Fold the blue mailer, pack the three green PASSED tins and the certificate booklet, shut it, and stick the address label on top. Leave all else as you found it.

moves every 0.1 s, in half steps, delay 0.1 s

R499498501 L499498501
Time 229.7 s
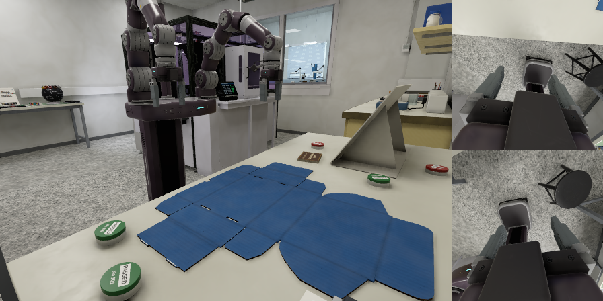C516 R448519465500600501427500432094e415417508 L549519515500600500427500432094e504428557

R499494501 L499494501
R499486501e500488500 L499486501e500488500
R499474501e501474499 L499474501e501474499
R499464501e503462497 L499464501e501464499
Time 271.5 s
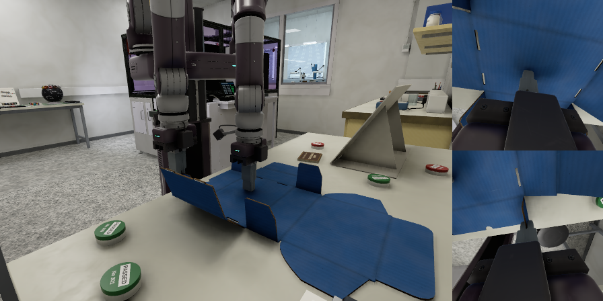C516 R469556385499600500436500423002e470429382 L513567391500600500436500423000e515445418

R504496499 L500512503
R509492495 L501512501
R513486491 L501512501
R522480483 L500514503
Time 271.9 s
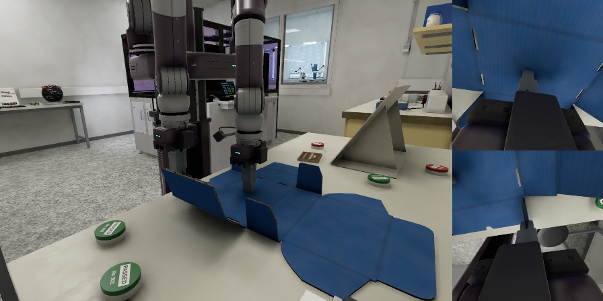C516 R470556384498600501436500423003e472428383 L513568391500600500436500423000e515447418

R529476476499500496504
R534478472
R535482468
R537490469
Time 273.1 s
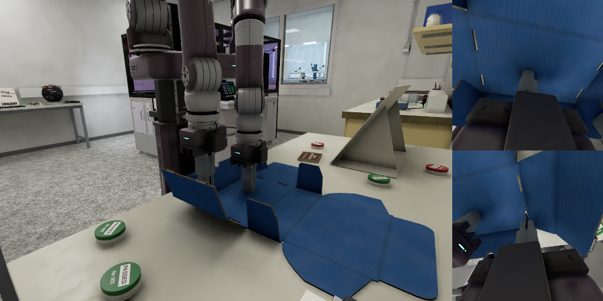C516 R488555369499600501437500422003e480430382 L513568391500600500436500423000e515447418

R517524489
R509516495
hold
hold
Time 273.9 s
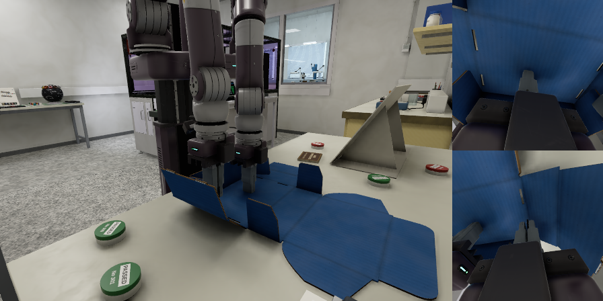C516 R492559366499600501437500423023e482434381 L513568391500600500436500423000e515447418

R524410478 L501508504
R553434457 L501506504
R581476434 L501502504
R596498421 L501500504
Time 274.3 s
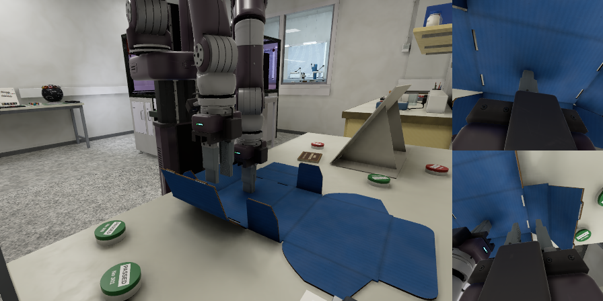C516 R498545360500600500437500422034e482424383 L513568391500600500436500423000e515447418

R594506425 L500498503
R573538444 L498494504
R548568464497500500492 L498492504
R523556484
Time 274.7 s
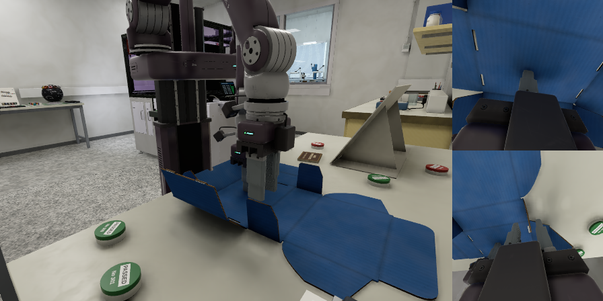C516 R517549344499600502437501422034e490439380 L514568391500600500436500423000e515446418

R507524499497500497474
R503504503
R503502506
hold
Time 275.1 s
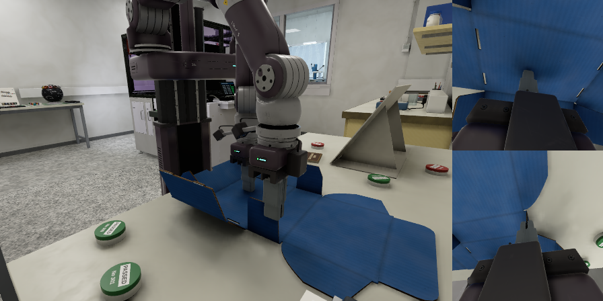C516 R520557342500600501437500422002e491448380 L513567391500600500436500423000e515446418

hold
hold
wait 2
L503498503
hold
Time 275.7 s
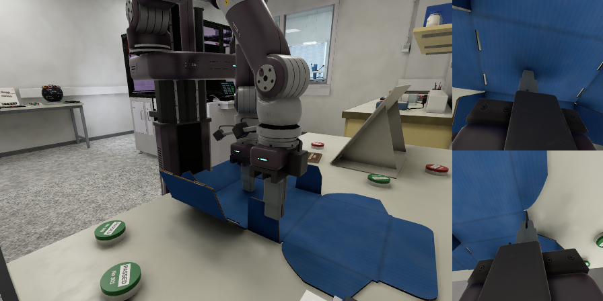C516 R521557342499600501437500422002e491449380 L514567391500600500436500423000e515446418

hold
hold
R498500504499500499504 L500504503
R496498504 L500508503
R491492508 L500510503
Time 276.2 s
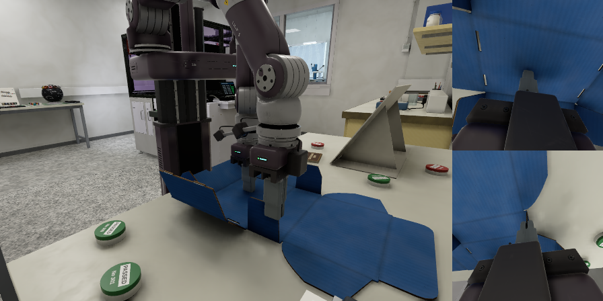C516 R520556343500600500437500422002e491448380 L514568391500600500436500423000e515446418

R485486513 L500512503
R476480522
R470478527503500503504
R468480530
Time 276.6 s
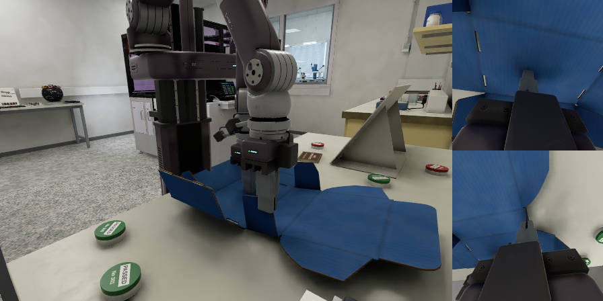C516 R517554345501600498437499422003e490443380 L514568391500600500436500423000e515447418

R465484532506498503500
R464490535
R463496537
R463504537
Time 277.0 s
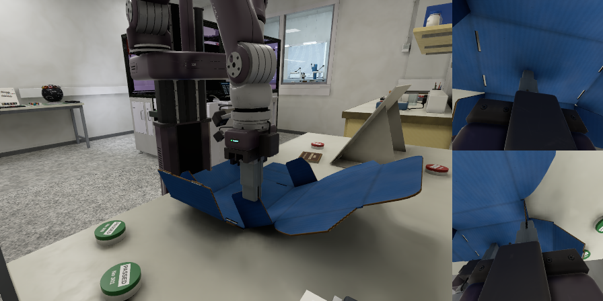C516 R510551350502600498437500423003e487435381 L513568391500600500436500423000e515447418

R463512537
R463518537
R463526537
R466532534
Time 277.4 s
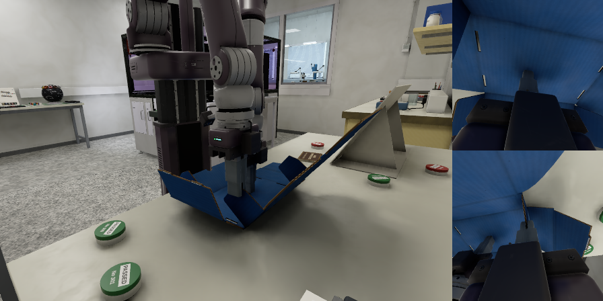C516 R502553356501600499437500422003e485432381 L513568391500600500436500423000e515447418

R470534530
R476532524
R484528518
R491522514
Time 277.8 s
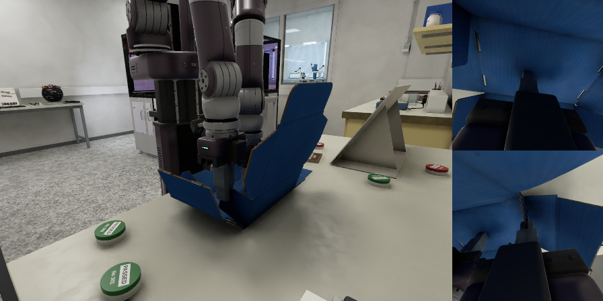C516 R498557360502600499437500422003e483434381 L513568391500600500436500423000e515447418

hold
hold
hold
L499466511501518501500
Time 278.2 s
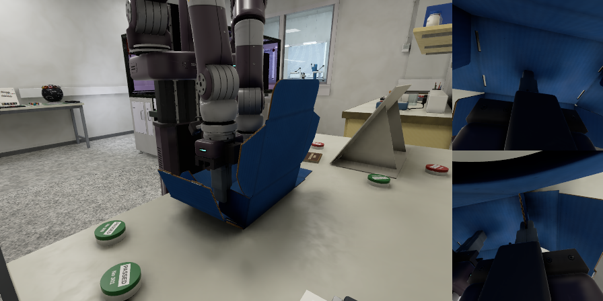C516 R497558361501600499437500422003e483435381 L513568391500600500436500423000e515447418

L498418521501540501510
L497394527499558501508
L500402541500570500520
L505434555501586499500
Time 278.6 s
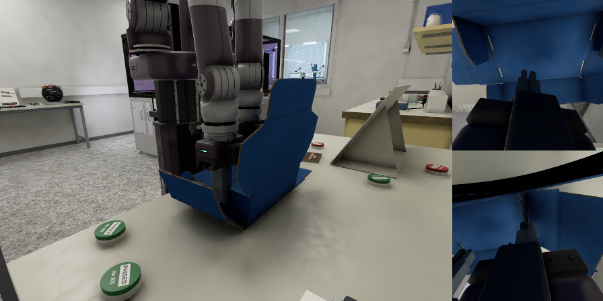C516 R497558361501600500437500422003e483435381 L513549397500600499411499454026e515427422

L510464570503600500528
L514482577503606500500
L515490576501604501518
L516506564501590501500
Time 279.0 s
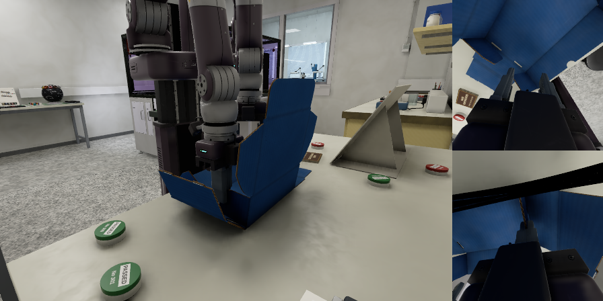C516 R497558361501600500437500422003e483435381 L515544412500600499404500529072e516418425

L513522553500574500500
L514526533501550501500
L515520508500522500500
L520510490
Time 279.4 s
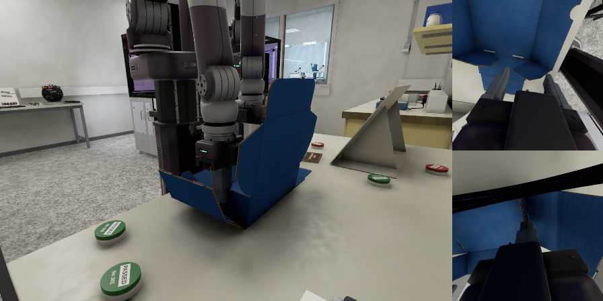C516 R497558361501600500437500422003e483435381 L518549420499600500422500563072e518421425

L525500480
L530498473
L534504469500498500500
L534510469
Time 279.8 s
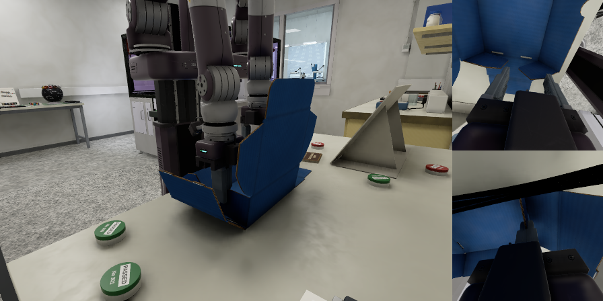C516 R497559361501600500437500422003e483436381 L524549415500600500423500564072e524422424

L531514469
L527518473
L522520480
L515518489
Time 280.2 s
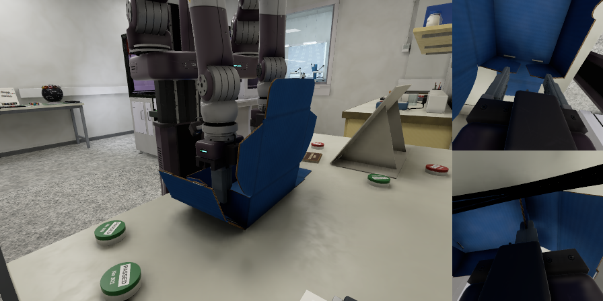C516 R497559361501600500437500422003e483436381 L530551410499600501423499564070e529425423

L510514493499498499490
L507516493
L503516497500500500489
hold
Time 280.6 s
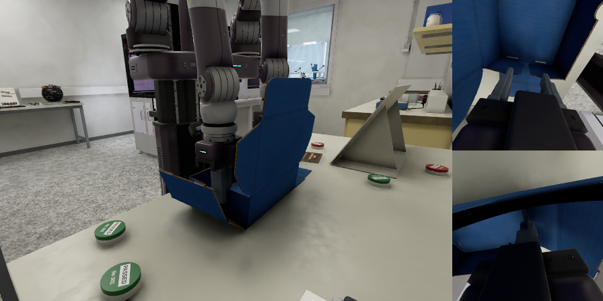C516 R497559361501600500437500422003e483436381 L531551408500600500423500563050e529426423

L500512500
hold
hold
R505492493501498501527
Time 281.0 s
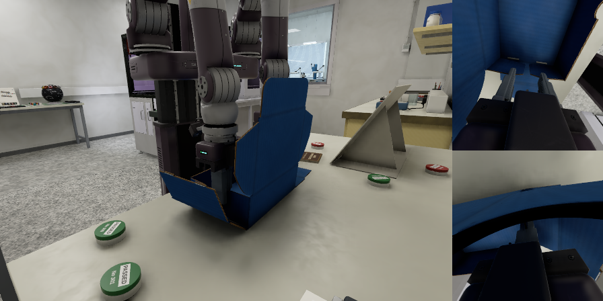C516 R497559361500600500437500422003e484436381 L531551408500600500423500564048e529426423

R508478485501496501530
R509440486 L500512503
R503404494500500500507
R494388503
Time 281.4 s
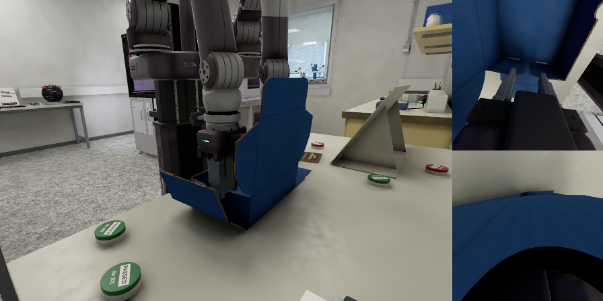C516 R498550359500600500439500421040e483431381 L531552408500600500423500564048e529426423

R483390499500500500511
R464412479
R445438455501500501511
R431468433
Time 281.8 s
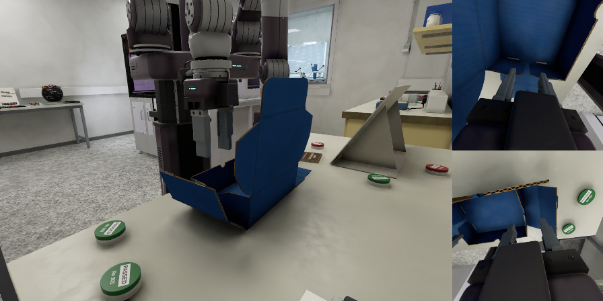C516 R493529356501600500438500421062e476412386 L531551408500600500423500564048e529426423

R427492420501500501510
R429514419
R433532423500500503508
R449562441
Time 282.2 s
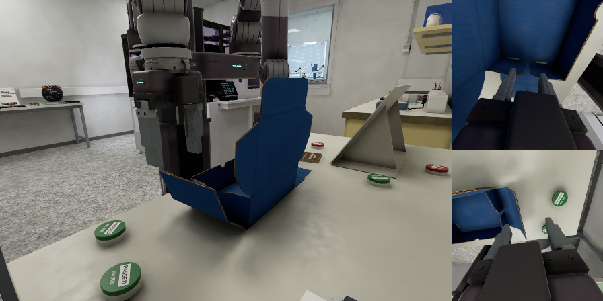C516 R478529339501600501439501421080e465414378 L531551408500600500423500564048e529426423

R465582462
R482558481
R495520494
hold
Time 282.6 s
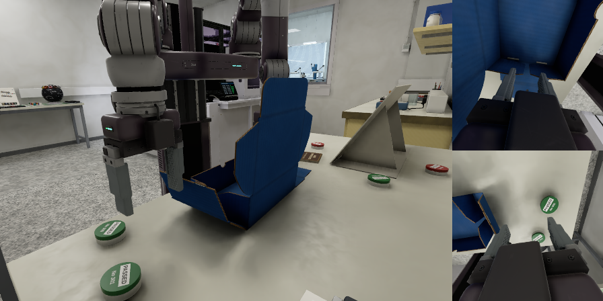C516 R471542331500600501439501421080e461428370 L531552408500600500423500564048e529426423

hold
R532502544
R561504582497500500500
R565500586
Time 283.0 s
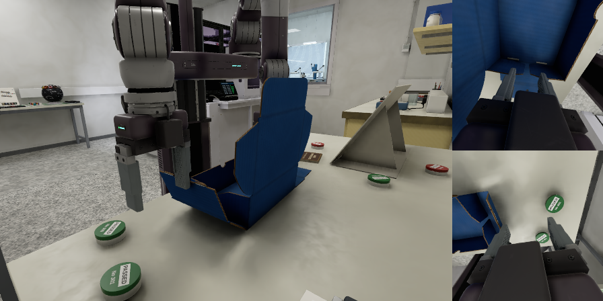C516 R476543337500600500438500421080e463427372 L531552408500600500423500564048e529426423

R555498572
R548506562
R546516556
R539522548
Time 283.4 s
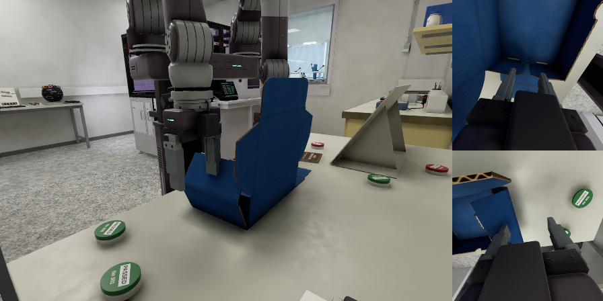C516 R487543352500600499438499421080e473423379 L531551408500600500423500564048e529426423

R532526541
R524528532
R519528523
R511528515
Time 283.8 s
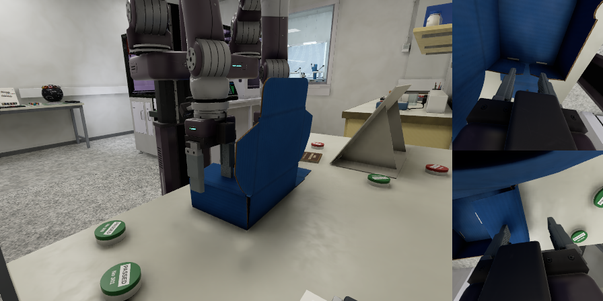C516 R493549360500600499438499421080e479426382 L531551408500600500423500564048e529426423

R505526509
R504526507
R505526506500498500492
R505524506
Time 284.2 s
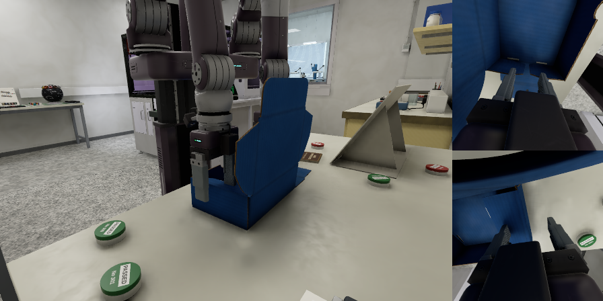C516 R494555362500600500439500421080e482431382 L531551408500600500423500564048e529426423

R505524506500500500484
R503524503
R500524500497500500486 L500512503500498500500
R500524500
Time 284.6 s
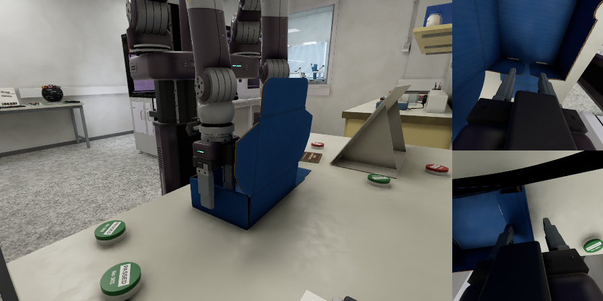C516 R495560363500600500439500421051e483436381 L531551408500600500423500564048e529426423

R500524500
R500524500500500500500
R500524500 L500508503
R500516500 L500484503
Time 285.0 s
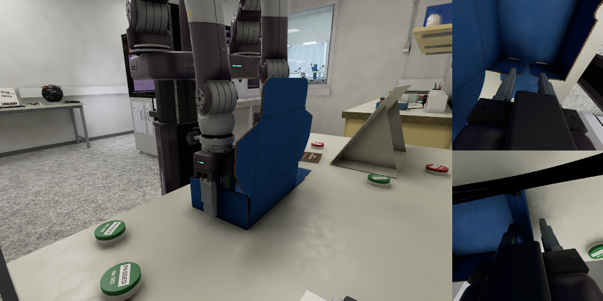C516 R495565363500600500439500421049e483441381 L531551408500600500423500563048e529426423

R500506500499500501493 L504456507500492500492
L520446525500454500500
R498496504500500500460 L536454548500414500484
R498496504500500500490 L551474567500394500500
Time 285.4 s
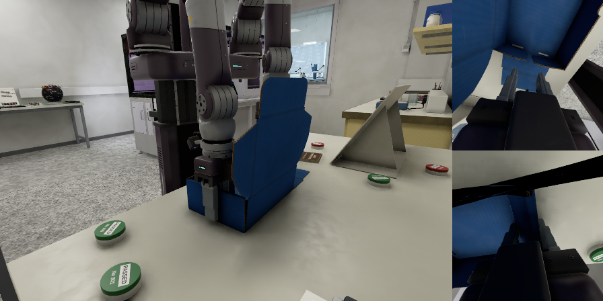C516 R495567362500600500439500421032e484443380 L534543411500600500410500544030e530419426

R500500503499500501490 L555492572501398501500
R500502500499500501490 L536500548501438501500
R500500500499500501490 L512500522500478500500
R497500500497500500490
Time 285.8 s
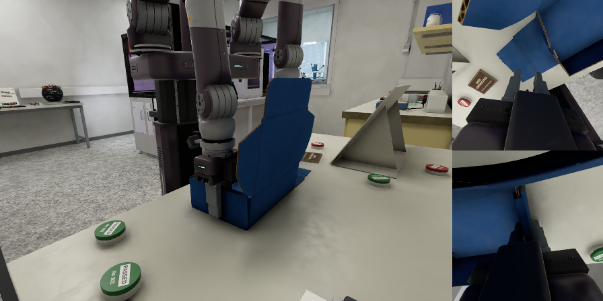C516 R495567363500600501439500421024e483442380 L543541422500600500401500488029e540415432

R499500501497500500490
R499500501499500501491
R499500501499500501491
R499500501497500503492
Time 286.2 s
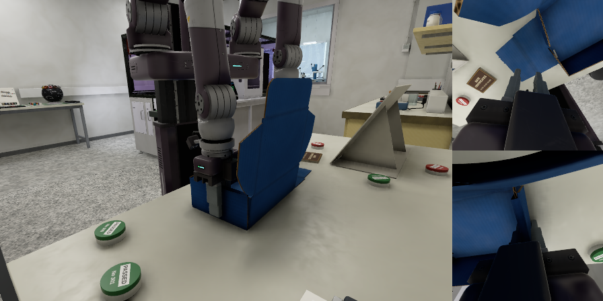C516 R495567363501600501439501421017e483442380 L542541423500600500401500487029e540415432

R499500501497500503492
hold
hold
hold
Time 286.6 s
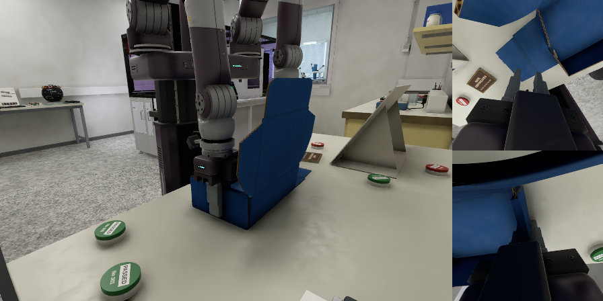C516 R495567363500600500438500421016e483442380 L543541423500600500401500487029e540415433

R499500501499498501512
R499500501499498501518
R499502501
R500506500
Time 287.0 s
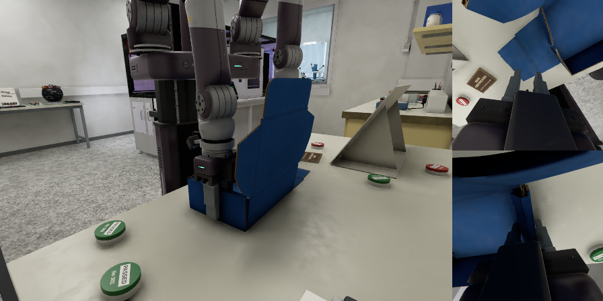C516 R495567363500600500439500421034e483442380 L543541423500600500401500487029e540415433

hold
hold
hold
R499498501497500500490
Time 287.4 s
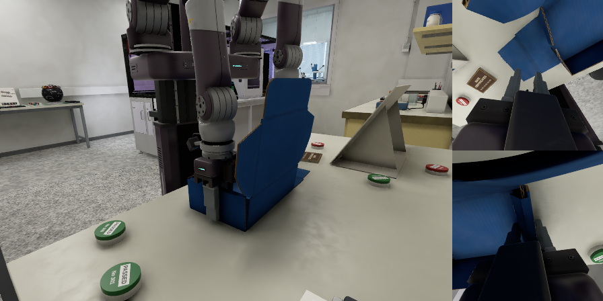C516 R495568363500600500439500421034e484443380 L543541423500600500401500487029e540415433

R499498501497500500490
R500498503500500500490
R500498500500500500490
R499500501499500501491
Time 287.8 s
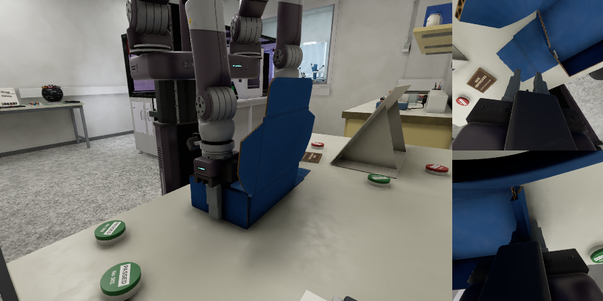C516 R495568363500600500439500421018e483443380 L543541423500600500401500487029e540415433

R499500501499500501491
R499498501499500501491
R499498501499500501492
R500498500499500501492
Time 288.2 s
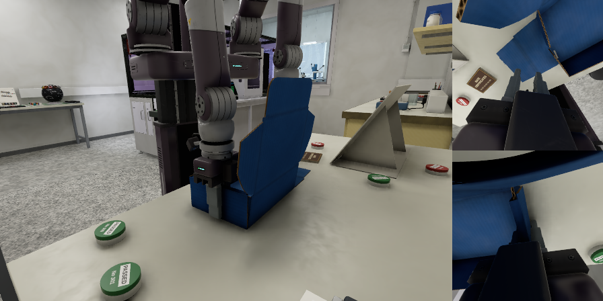C516 R495568363500600500439500421016e483443380 L543541423500600500401500487029e540415433

R500500500499500501492
hold
hold
R499498501
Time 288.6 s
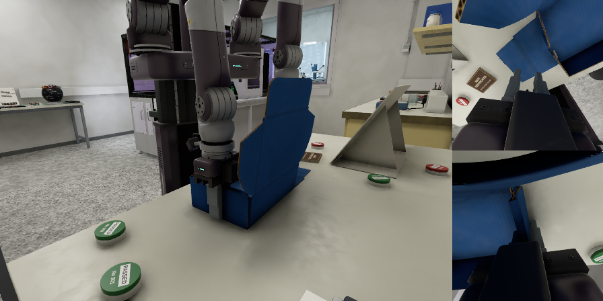C516 R495568363500600500439500421014e483443380 L543541423500600500401500487029e540415433

hold
hold
R500502503
R499506501500500500500
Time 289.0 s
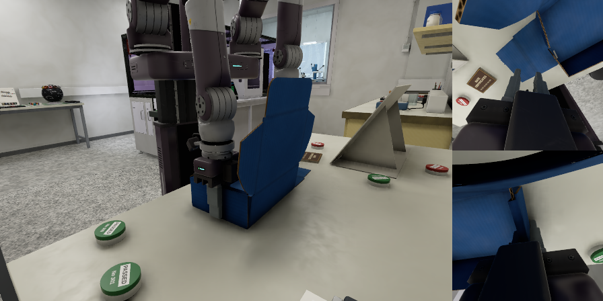C516 R495568363500600499439499421013e483443380 L543541423500600500401500487029e540415433

R500510500
R500516500
R500518500
R500520500
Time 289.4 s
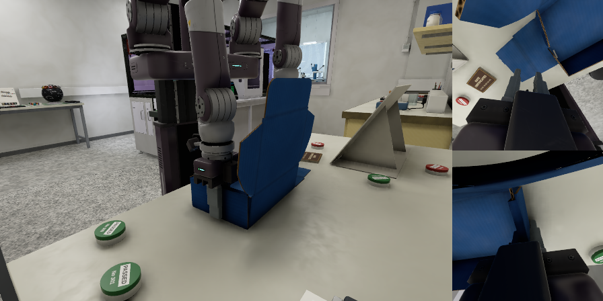C516 R495568363500600499439500421014e483444380 L542541423500600500401500487029e540415432

R499520501
R499520501
R499520501
hold
